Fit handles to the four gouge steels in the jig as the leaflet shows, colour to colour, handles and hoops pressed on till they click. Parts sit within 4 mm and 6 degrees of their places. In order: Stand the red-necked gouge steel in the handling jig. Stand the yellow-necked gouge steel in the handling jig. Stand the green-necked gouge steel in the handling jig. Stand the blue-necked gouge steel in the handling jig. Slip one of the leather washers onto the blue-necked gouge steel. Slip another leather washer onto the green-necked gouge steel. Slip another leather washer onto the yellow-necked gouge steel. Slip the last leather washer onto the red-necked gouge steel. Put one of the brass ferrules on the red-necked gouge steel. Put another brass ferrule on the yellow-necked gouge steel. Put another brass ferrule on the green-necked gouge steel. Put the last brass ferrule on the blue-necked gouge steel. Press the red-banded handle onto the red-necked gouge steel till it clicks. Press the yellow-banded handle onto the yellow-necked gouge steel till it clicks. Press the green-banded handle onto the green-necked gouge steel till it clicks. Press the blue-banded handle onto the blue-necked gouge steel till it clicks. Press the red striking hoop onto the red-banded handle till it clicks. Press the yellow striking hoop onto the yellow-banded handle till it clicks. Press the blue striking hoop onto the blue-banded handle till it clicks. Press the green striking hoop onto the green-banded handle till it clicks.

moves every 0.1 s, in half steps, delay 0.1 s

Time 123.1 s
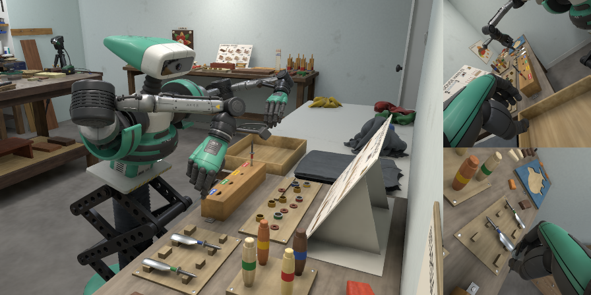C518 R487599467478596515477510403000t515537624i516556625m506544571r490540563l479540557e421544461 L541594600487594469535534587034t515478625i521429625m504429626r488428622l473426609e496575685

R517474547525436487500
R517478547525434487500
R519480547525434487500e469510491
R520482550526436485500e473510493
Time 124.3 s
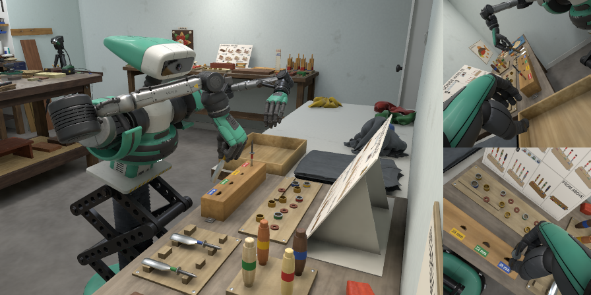C518 R499588499470590530592536483000t515537624i516556625m506544571r490540563l479540557e414553456 L541594600487594469535534587034t515478625i521429625m504429626r488428622l473426609e496576685

R523492553527434488500e533514499
R523494552525434487500e540512502
R523494552528436486500e549518504
R523496553527436488500e556520507
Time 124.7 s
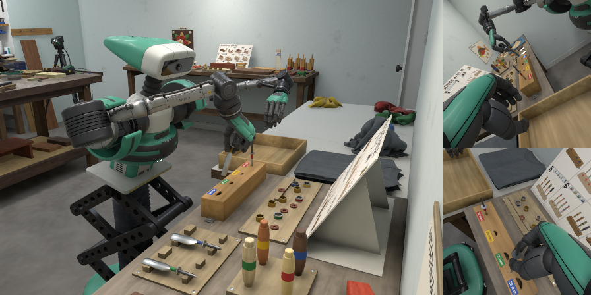C518 R504586511463588530590526535000t515537624i516556625m506544571r490540563l479540557e423556456 L541594600487594469535534587034t515478625i521429625m504429626r488428622l473426609e496576685

R523498553527436488500
R523500553527436488500
R522504555525436487500
R520508554523440486500e574524530
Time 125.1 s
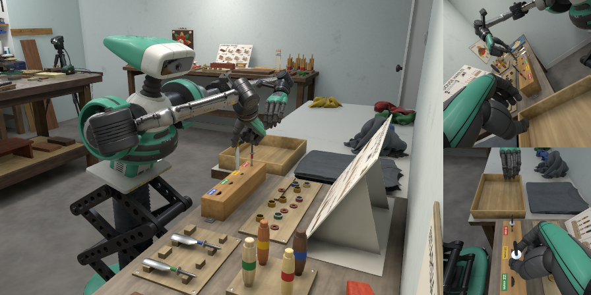C518 R508586522458586527565508576000t515538624i516555625m506544571r490540563l479540557e438562460 L541594600487594469535533587034t515478625i521429625m504429626r488428622l473426609e496575685

R518520549519454491500
R514528539511472494500
R508520521505486498500
hold
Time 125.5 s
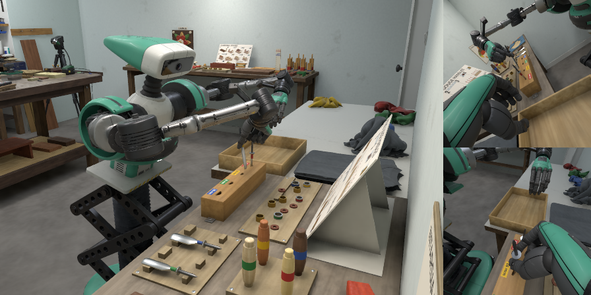C518 R511591530455586525544497590000t515538624i516555625m506544571r490540563l479540557e448566465 L541594600487594469535534587034t515478625i521429625m504429626r488428622l473426609e496575685

R500500500
hold
hold
hold
